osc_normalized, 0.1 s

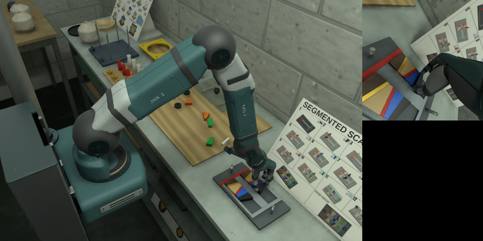R 534 -138 39, -13 -22 -97, 99 5 -14, 24, tips 15 19 125, 16 72 125, 6 45 62. Base. Camera -55 -600 939, 38 65 -65, 86 -52 -2

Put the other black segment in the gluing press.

[-0.002, 0.005, -0.005, -0.012, -0.052, 0.001, 0.81, 0.008, -0.001, -0.002, 0.000, 0.000, 0.000, 0.000, 0.000, 0.000, 0.000, 0.000, 0.000]
